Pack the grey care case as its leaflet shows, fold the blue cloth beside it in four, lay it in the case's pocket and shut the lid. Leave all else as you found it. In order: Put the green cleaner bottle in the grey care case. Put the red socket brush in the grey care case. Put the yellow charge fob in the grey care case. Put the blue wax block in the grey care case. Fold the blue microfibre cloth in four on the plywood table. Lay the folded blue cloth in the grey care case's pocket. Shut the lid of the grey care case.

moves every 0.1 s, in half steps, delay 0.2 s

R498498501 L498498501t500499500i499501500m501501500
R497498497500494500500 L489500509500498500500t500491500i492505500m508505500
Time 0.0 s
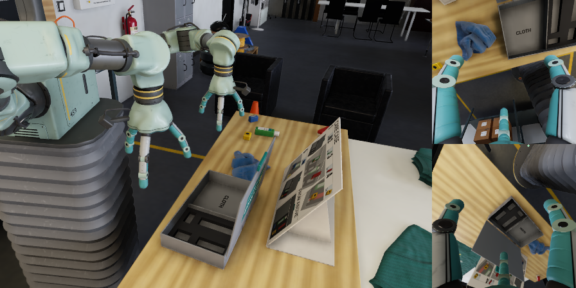C530 R471598396500600500507500600142t500418647i571541647m429541647e428526341 L510613489500600500493500400142t500582647i571459647m429459647e475562550

R497498491500484500500 L477504520500494500500t500488500i490506500m510506500
R498500479500464500500 L456512543500488500500t500489500i490505500m510505500
R498500464500442500500 L430522566500482500500t500492500i490505500m509505500
R500502452500424500500 L408530589500476500500t500494500i490505500m510505500
R500502444500412500500e475520472 L391534603500472500500t500495500i491506500m509506500
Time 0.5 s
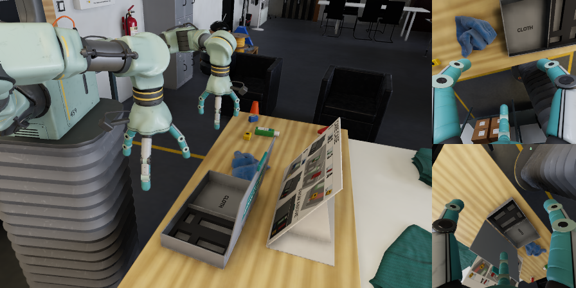C530 R471598394500600500496500600142t500418647i571541647m429541647e427526340 L507614493500600500497500400122t500569647i560465647m440466647e474563553

R502504440498406499500e475522472 L383536609500470500500t500495500i491506500m509506500
R500504437498402499500 L383536610500470500500t500493500i490506500m510506500
R501504442498408499500 L383538610499470502500t500492500i490506500m510505500
R501504450500420500500 L383536610499468502500t500491500i490506500m510505500
R499502462500440500500 L383538609499468502500t500492500i490506500m510506500
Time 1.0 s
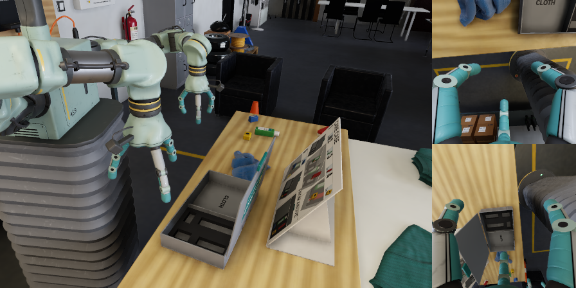C530 R471599383500600500441500581142t500418647i571541647m429541647e421529335 L486621513501600500515500401092t500559647i545474647m455474647e460570575

R499500477500462500500 L386536605500470500500t500492500i496502500m504503500
L401530591502474501500t500492500i496502500m505503500
L422522570502480501500t500489500
L449514545t500496499i492505498m508504498
L472506523t500486496i480512493m520511493
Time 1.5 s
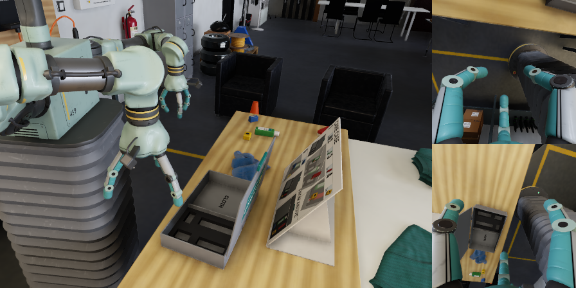C530 R472600377500600500418500557142t500418647i571541647m429541647e418531332 L465628533501600500535499406068t500546647i535480647m465480647e436575594

Lt500496499i496502499m503502499
L495500503499498502500t500499501i507496502m493496502
hold
hold
L498496501500500500500
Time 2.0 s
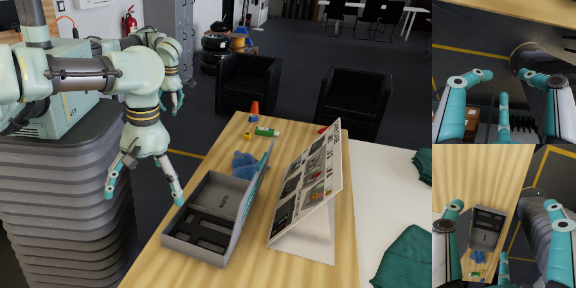C530 R472600377500600500418500557142t500418647i571541647m429541647e418531332 L461630537500600500538500408054t500537646i529483646m471483646e427575599

hold
R496498499 L498496499
R494496498
hold
hold
hold
